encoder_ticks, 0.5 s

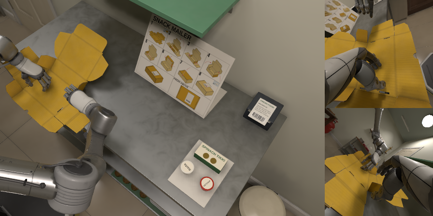R joints 43 64 -88 95 10 37 20, 533 -165 953, 28 59 -76, -13 81 58, 64, tips 12 11 134, 25 91 136, 7 91 136, -11 92 131. L joints 39 47 -72 115 46 -53 17, 492 104 873, -13 11 -99, -47 87 16, 48, tips 13 -19 134, 25 -84 135, 7 -82 135, -11 -84 131. Torso joints 872. Base. Camera 277 -821 1872, 41 33 -85, 62 -78 0
2534,2772,1047,3134,2164,2469,2276,64,12,11,134,25,91,136,7,91,136,-11,92,131,2490,2582,1226,3353,2572,1450,2237,48,13,-19,134,25,-84,135,7,-82,135,-11,-84,131,872,0,0,2048

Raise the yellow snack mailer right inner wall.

2420,2791,1020,3079,2226,2607,2319,63,12,11,134,25,91,136,7,91,135,-11,92,131,2493,2574,1220,3337,2580,1449,2231,59,13,-19,134,26,-88,136,6,-100,138,-11,-84,131,872,0,0,2048
